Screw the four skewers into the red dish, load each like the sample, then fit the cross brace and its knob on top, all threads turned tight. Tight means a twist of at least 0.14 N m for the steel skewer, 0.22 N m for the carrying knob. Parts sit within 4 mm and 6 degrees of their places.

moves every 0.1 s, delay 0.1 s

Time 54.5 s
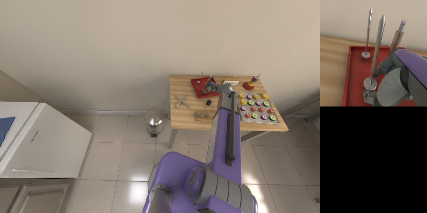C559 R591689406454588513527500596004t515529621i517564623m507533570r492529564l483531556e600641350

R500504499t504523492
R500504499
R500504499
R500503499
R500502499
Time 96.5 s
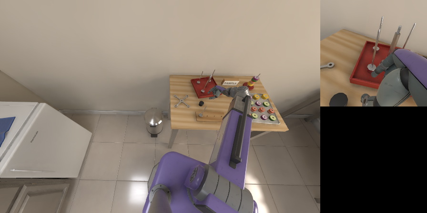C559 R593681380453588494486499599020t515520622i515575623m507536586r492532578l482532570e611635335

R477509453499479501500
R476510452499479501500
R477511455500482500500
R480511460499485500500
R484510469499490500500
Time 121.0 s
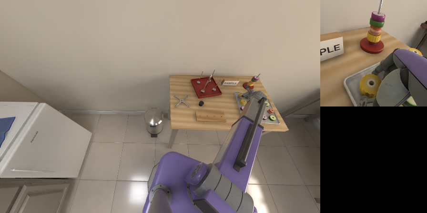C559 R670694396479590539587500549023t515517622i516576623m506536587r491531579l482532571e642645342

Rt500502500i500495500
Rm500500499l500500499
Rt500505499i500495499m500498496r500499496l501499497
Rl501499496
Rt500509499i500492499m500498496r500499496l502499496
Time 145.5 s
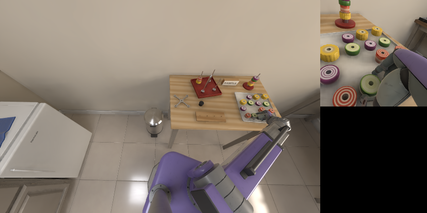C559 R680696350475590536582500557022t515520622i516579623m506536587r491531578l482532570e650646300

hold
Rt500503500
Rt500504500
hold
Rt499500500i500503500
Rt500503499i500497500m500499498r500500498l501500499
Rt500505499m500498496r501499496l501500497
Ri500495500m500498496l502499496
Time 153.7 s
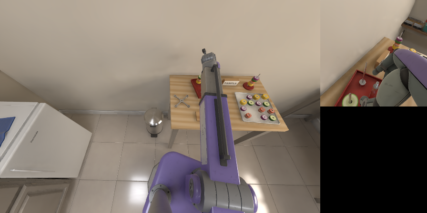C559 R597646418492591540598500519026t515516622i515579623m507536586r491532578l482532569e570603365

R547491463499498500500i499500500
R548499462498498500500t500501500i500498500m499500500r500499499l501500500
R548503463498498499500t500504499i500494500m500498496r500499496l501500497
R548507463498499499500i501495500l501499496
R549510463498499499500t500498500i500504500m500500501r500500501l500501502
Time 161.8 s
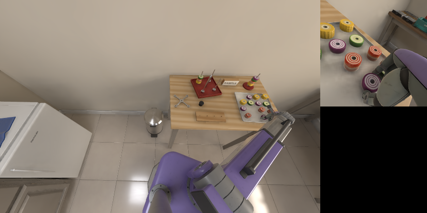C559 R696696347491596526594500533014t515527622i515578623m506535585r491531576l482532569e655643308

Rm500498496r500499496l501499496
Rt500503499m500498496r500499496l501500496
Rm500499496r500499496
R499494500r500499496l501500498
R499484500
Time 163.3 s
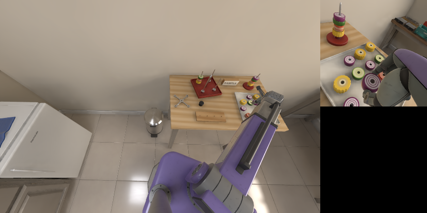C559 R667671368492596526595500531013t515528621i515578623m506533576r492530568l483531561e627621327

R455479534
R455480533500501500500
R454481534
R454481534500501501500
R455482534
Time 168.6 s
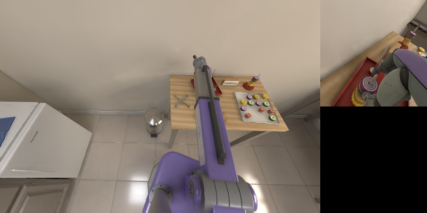C559 R586665430493596527597500524018t515524622i515581623m506533576r492530569l483531561e561618382

R517461483501498501500t500497500m500501503r500500502l500500502
R529464476502498501500t500494500m500501505r500501503l500500502
R540474471502498501500t500492500i500502500m500501506l500500502
R547487468503498500500t500492500i500503500m500501505r499501503l500501502
R550496468503497500500m500501503r499501506l500502507
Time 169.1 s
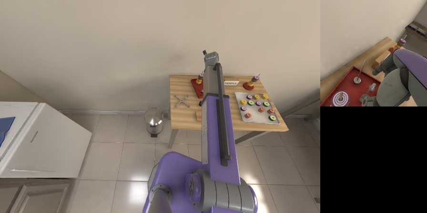C559 R600653420491595529596500528026t515516622i515582623m507534582r492531572l482531563e574607369

R551504468503497501500m500501503
R551508469503497501500m500501503l500500504
R550512469503497501500m500501502l500500502
R549514470503497501500m500501502l500500502
R549517470503498501500m500501501
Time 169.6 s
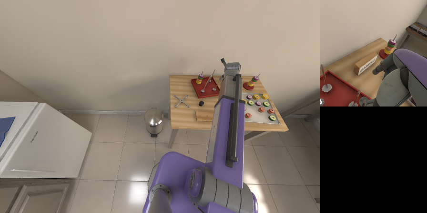C559 R625657405488593534594501533030t515514622i515582623m507535586r491532578l482532570e596612353

R549519471503498500500
R548521471503497500500
R546522472503497501500
R547524472502498501500
R545526473502498501500
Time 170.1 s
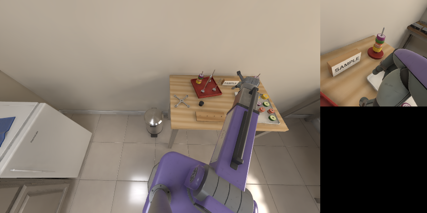C559 R648668392484591537593500538030t515514622i515582623m507536586r491532578l482532570e617622339

R545528474502498500500
R542529475502498500500
R537530478502498500500
R530528482
R519524489
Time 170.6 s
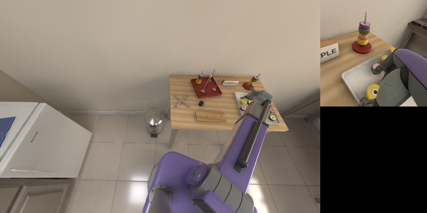C559 R667682382482590540591500541030t515514622i515583623m507536586r491532578l482532570e635635329

R509519494500500500500
R503511498
hold
R499500499
hold
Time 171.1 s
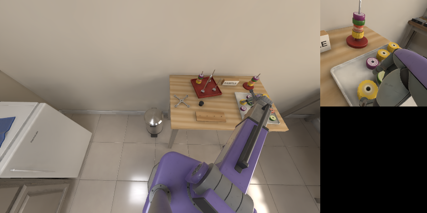C559 R670688380482590540591500541030t515514622i515582623m507536586r491532578l482532570e637639328

hold
hold
hold
R499499500
R498499501
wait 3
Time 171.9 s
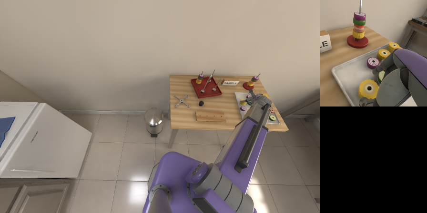C559 R669688381482590540591500541030t515514622i515582623m507536586r491532578l482532570e637639329

R500506499
R501513499t500501500i500501500
R501515499i500498500
R500512499t500504500m500500499r500499498l501500500
R499508499t499500500i500501500m500501500r500500499l500501501
Rt500501500i500499500
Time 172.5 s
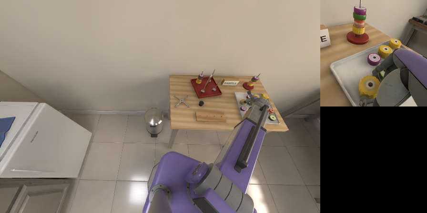C559 R669694380482590540591500541028t515516622i515581623m507536586r491531578l482532570e637645329

Rt500502500i500497500m499500500r500500499l500501500
Rt500499500i499500500m500500501r500499500l500500501
Rt500502500i500499500
Rt500502500i500497500
Rt500503500i500498500r500500499
Ri500498500
Rt500502500i500498500
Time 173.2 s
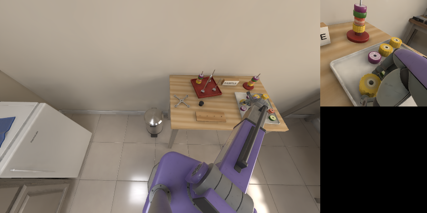C559 R669694380482590540591500541023t515519622i515577623m507536587r491531578l481532571e637645329

hold
R500499499t500502500
Rt500503500
Rt500504500i500496500
Rt500502500i500493500m500500499l501500500
Rt500505499i500490499m500498496r500499496l501500497
Rl502499496
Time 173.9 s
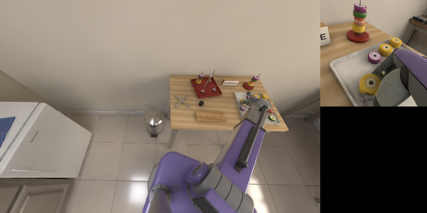C559 R669694380482590540591500541021t515519622i515575623m507536586r491531578l482532570e637645329

Rt501510498i501490499m500498496r500499496
Rt500509498i501492499m500498496r500499496l502499496
Rm500498496r500499496
Rm500499496r500499496l501500497
Rm500499496r500499496l501500498
R500493499
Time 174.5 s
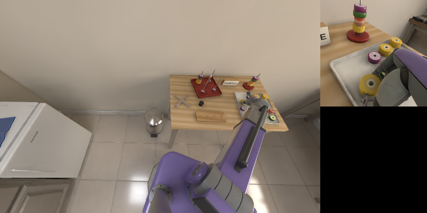C559 R669694380482590540591500541019t515519622i515574623m507533579r492529572l483531563e637645329

R500483499
R493472502m500500498r500500497l500501499
R481465506
R468462510
R459463512
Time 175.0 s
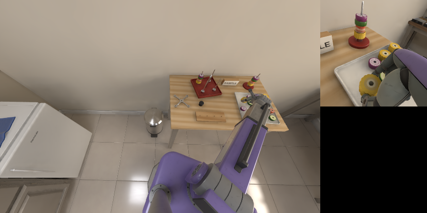C559 R663681383482590540591500541019t515519622i515574623m507533576r492529569l483531561e631634330

R453466515
R450467516
R449470516
R448472516
R447473517
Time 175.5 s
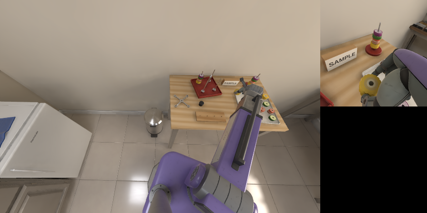C559 R639666390483590540591499541019t515519622i515574623m507533576r492529569l483531561e610621335

R446474517
R447475517
R447477517
R447478517
R446480517
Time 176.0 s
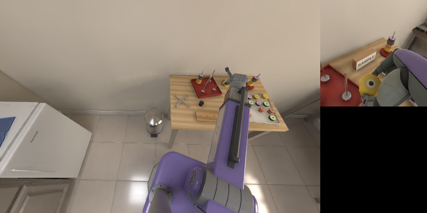C559 R612654399483590540591500541019t515519622i515574623m507533576r492529569l483531561e588611341

R448484516
R453489515
R463496512
R476505508
R487508503
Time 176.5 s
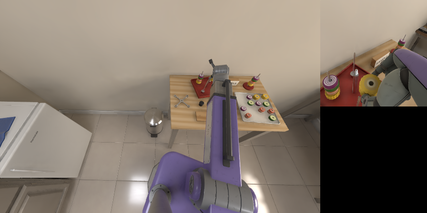C559 R593650405483590540591499541019t515519622i515574623m507533576r492529569l483531561e571608347

R496505501
R500501499
hold
hold
hold
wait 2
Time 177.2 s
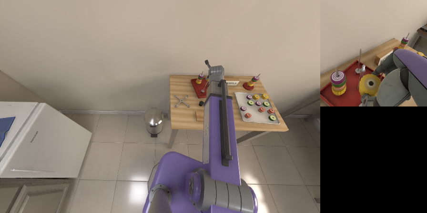C559 R590652406482590540591500541019t515519622i515574623m507533576r492529569l483531561e570610347

R502499498
hold
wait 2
R500501500
R499504500
R500509500
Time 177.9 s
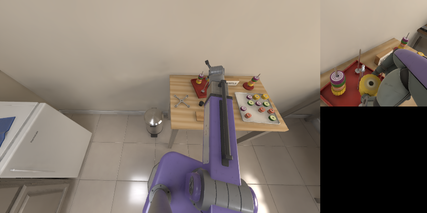C559 R591653406482590540591500541019t515519622i515574623m507533576r492529569l483531561e570610347

R500513499
R501520499
R500528499
R501540499
R501548499
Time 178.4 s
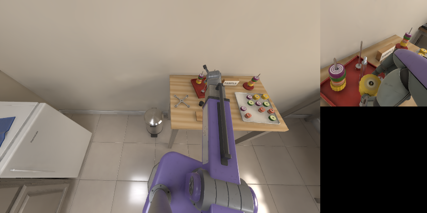C559 R590665406482590540591500541019t515519622i515574623m507533576r492529569l483531561e570620347

R501549498
R500543498
R500533499
R500523499
R501512499
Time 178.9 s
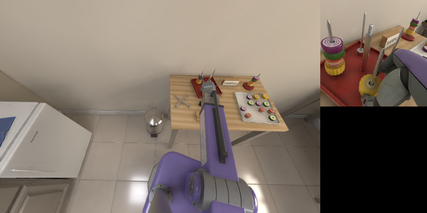C559 R591685406482590540591500541019t515519622i515574623m507533576r492529569l483531561e570637347

hold
hold
R500498499
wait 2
Rt501507499i501494500
R501498499t500502500i500498500
R501497499t500499500i500500499r500500501
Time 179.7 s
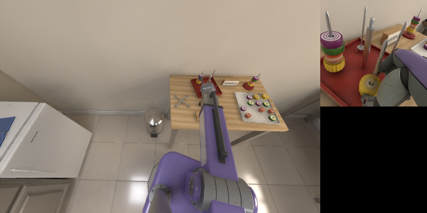C559 R591686406482590540591500541019t515519622i515575623m507533575r492529569l483531561e570637347

R501496498i500500499r500500501
R502489496t500499500i500501500r500500499
R505482493t500499500r500500499
R515479485t500497500i500503501
R526482476t500495500i500505500m500501503r500500502l500500502
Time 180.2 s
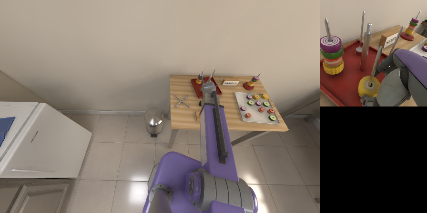C559 R593681404482590540591500541023t515517622i515577623m507533575r492529569l483531561e572633345

R537486468m500502505r500501503l500500506
R542490466t500503500m499504511r499502508l500501510
R545493465i500499500
R546496465i500499500l500501505
R546498465
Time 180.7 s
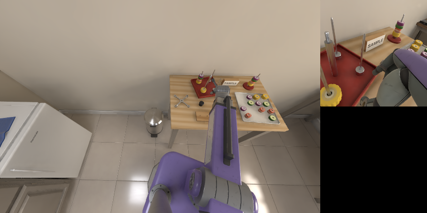C559 R613676388482590540591500541025t515518622i515580623m506536586r491531578l482532570e588629331

R546499465500500500500i500499500
R546500466i500498500
R546501466
R546503466
R545504466i500499500
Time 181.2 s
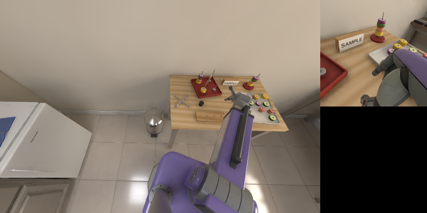C559 R633676373481590540591500542024t515518622i515578623m506537587r491531578l482532570e606629317

R545505466t501502499i500499500m500499499r500500498l501500500
R545506466t501499500i500502500m501500500r500500499l500501501
R545508467t500499500i500499500m500500501
R544511468t500503500i500499500m500500499l500501500
R539513472t500499500i500502500m499500500l500500501
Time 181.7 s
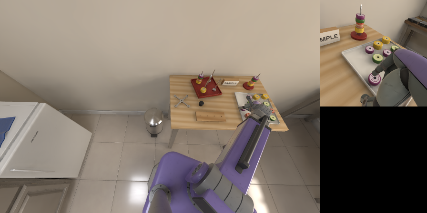C559 R655680357481590540591500542024t515518622i515578623m506536587r491532578l482532570e624632305

R531515478t500499500i499500500
R519517486t500502500i500500499l501500500
R510516492t500506499i500495500m501499497r500499496l501500497
R503510497m501498496l502499496
Rt500497500i500501500m500500501r500500501l500500501
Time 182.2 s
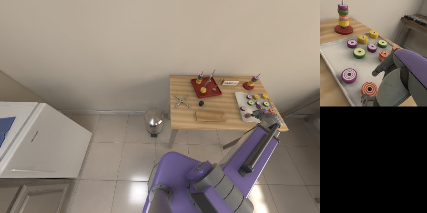C559 R667687349482590540591500541018t515522621i515576623m506536585r491531576l482532568e632639300

Rt500495501i500501500
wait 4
R499500500
hold
hold
R499499500
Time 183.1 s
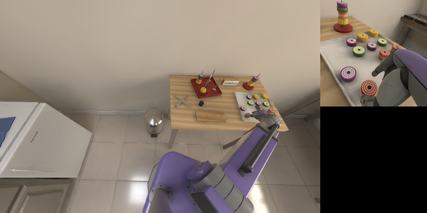C559 R666688349482590540591500541023t515519622i515577623m506536587r491531579l481532570e632639300

hold
R500499500
R500502500
R500507500
R500511500t500501500i500498500
R500511499
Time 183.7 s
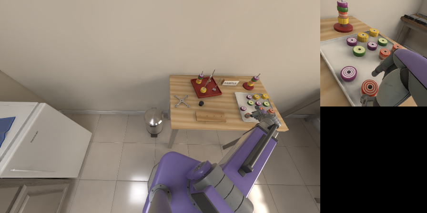C559 R666690349482590540591500541023t515519622i515577623m506536587r491531579l481532570e632641300

R500508499
R500504499t500501500
hold
hold
Rt500503500i500494500
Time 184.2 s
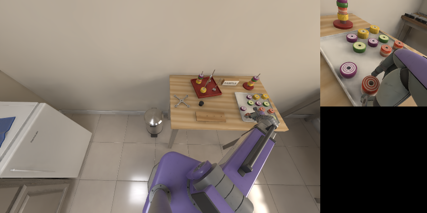C559 R666693349482590540591500541020t515520622i515575623m506536587r491531579l481532570e632643300

Rt500505500i500492500
Ri500492500
Rt500505500i500493499
Rt500504499m500500499r500500498l501500500
Rt500507498i500493499m501498496r500499496l501500497
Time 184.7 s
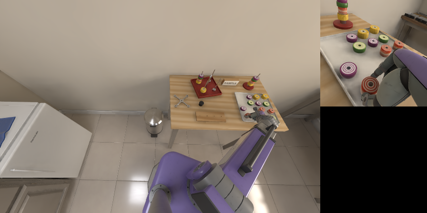C559 R666693349482590540591500541014t515523623i515568623m506536587r491531578l482532570e632643300

Ri501494499l502499496
Ri501493499m500498496r500499496
Rm500498496r500499496l501499496
Rm500498496r500499496l501500497
Rm500499496r500499496l501500497
R500498500r500499496l501500498
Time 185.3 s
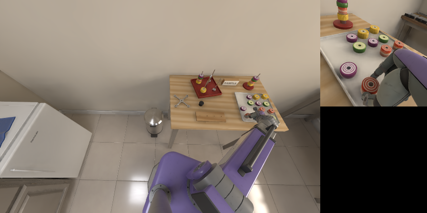C559 R666693349482590540591500541011t515524622i515567623m507533579r491530572l483531563e632643300

R500489500
R498478501m500500497r500500497
R489469507
R478465515
R468465524
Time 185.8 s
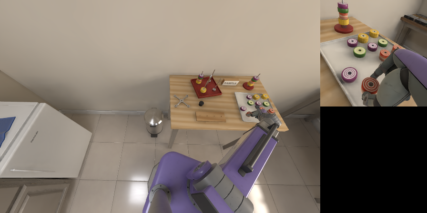C559 R662682352482590540591500541010t515524622i515566623m507533576r492529570l483531561e628634302

R462468529
R459470532
R457472532
R456474532
R455475533
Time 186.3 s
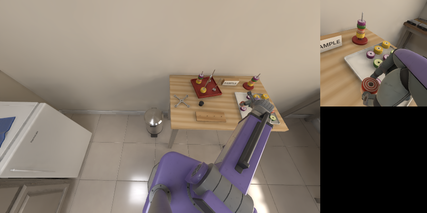C559 R643668367482590540591500541010t515524622i515566623m507533576r492529570l483531561e611622314

R456476533
R456476534
R456477534
R455479533r500500497
R455480533
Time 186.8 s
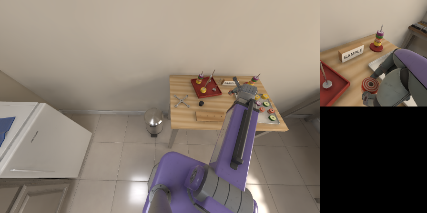C559 R623658382482590540591500541010t515524622i515566623m507533576r492529570l483531561e594613327

R454481534
R454482535
R455485534
R458489531
R464495526
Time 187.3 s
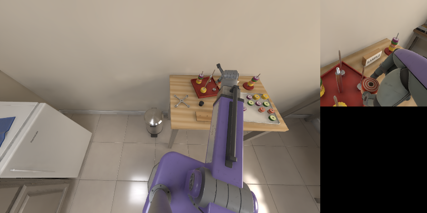C559 R600649399482590540591500541010t515524622i515566623m507533576r492529569l483531561e577607342

R474502519
R485508511
R494507504
hold
R501499499
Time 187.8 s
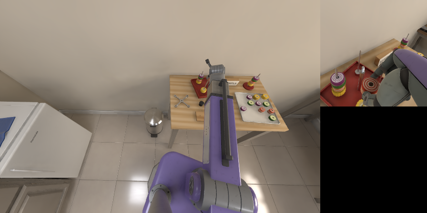C559 R591651406482590540591500541010t515524622i515566623m507533576r492529569l483531561e571609347

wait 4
R501499498
hold
hold
R501499499
hold
hold
R501501499
